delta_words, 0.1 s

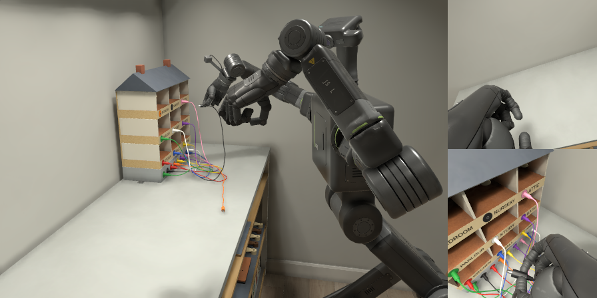R -86 304 1550, -47 84 -27, -20 19 96, 0, tips 18 36 106, 19 56 108, 7 46 61, -10 44 54, -22 43 50. L 44 201 805, 0 96 29, 100 0 -2, 10, tips 17 -29 106, 18 -65 108, 6 -43 74, -10 -40 66, -21 -39 59. Base. Camera 602, 0 30 95, 100 1 0

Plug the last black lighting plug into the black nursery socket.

R left 29 up 2 away 42 tipnear 5 cw 13 tipright 1 close 1t502516490i504484489m500500501r500500501l500499501 L right 0 open 1t499500500i500500500m500500500r500500499l500500499 B500500500
